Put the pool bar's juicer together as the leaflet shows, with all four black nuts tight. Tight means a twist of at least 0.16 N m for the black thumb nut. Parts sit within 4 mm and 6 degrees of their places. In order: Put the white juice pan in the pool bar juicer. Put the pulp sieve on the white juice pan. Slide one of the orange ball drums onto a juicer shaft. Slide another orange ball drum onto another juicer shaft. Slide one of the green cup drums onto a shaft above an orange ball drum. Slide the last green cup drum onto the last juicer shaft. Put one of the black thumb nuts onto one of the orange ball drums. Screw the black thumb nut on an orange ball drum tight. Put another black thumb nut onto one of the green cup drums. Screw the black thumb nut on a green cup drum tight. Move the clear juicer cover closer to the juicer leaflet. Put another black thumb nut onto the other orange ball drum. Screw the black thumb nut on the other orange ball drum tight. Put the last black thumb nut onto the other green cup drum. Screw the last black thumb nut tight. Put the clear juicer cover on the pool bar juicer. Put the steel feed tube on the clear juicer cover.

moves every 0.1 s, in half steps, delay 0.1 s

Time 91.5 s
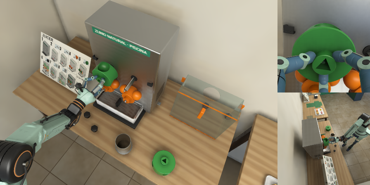C557 R454694396552498585580535452032t500476646i522512646m479511645e412633282

R511498517
hold
Rt501527485
R501498502t500526486i469482479m531483479
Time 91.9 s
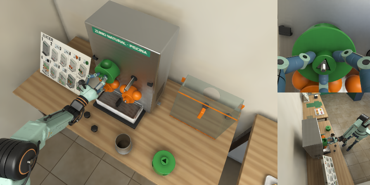C557 R457694400552498585580535452033t500476646i522513646m479512645e413635284

hold
Rt500520491i475486486m524486486
R502498499t500507498i491494497m509495497
R500498497t500499500i501500500m499500500
Rt500497500i503501500m498501500
Rt500495500i504502500m497502500
Rt500489500i510505500m491506500
Ri508504500m490507500
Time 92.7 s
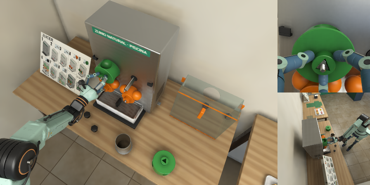C557 R457694400552497585580535452039t500472646i524514646m475513646e413635284

Rt500494500m491507500
Ri502501500m493505500
R499502498m495504501
R497502497m497502501
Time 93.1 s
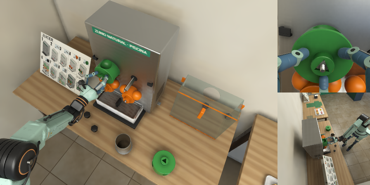C557 R457694400552497585580535452060t500463646i532518646m465520646e413635284

R495500494m502499501
R494500489m504497500
R495500491m504497500
hold
